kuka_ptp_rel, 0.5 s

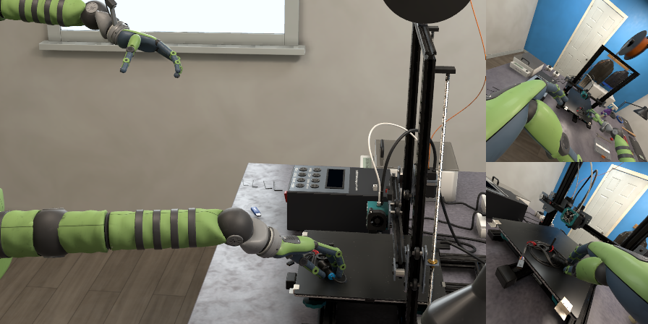R joints 2 81 46 17 -41 38 -27, 978 -110 847, 27 17 -95, 85 41 32, 17, tips 23 78 136, 23 110 144, 6 110 144. L joints -8 -15 -9 111 20 31 30, 551 254 1224, 35 -81 -48, -88 -46 14, 118, tips 15 27 141, 23 -110 144, 6 -110 144. Torso joints 337. Camera 1066 -1643 1732, -14 92 -36, 99 14 -1

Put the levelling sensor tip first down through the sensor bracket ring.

R: PTP_REL {A1 0.27, A2 -0.31, A3 -0.21, A4 0.91, A5 -0.12, A6 -0.41, A7 0.48}
R: GRIP(14.2)
R: SET_thumb({thumb_x -0.1, thumb_y 2.5, thumb_z -1.4})
